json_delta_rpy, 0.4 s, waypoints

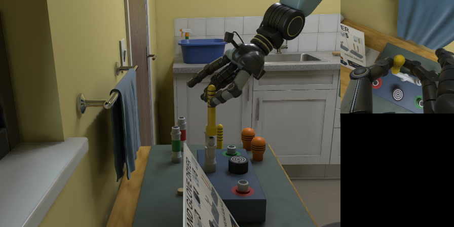R 772 105 329, 73 -1 -69, 4 -100 5, 14, tips 0 -18 174, 30 95 176, 0 19 177, -30 95 176. Camera 1135 987 577, -25 -92 -29, -96 27 -3

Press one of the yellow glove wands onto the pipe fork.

{"arm": {"position": {"x": 0.5, "y": -1.2, "z": -13.1}, "rotation": {"roll": -0.3, "pitch": -0.1, "yaw": -0.2}, "grip": 0.00, "thumb": {"thumb_x": 0.0, "thumb_y": 24.8, "thumb_z": -12.4}, "index": {"index_x": 0.0, "index_y": 0.1, "index_z": -0.1}, "middle": {"middle_x": 0.0, "middle_y": -41.8, "middle_z": -23.0}, "ring": {"ring_x": 0.0, "ring_y": 0.1, "ring_z": -0.1}}}
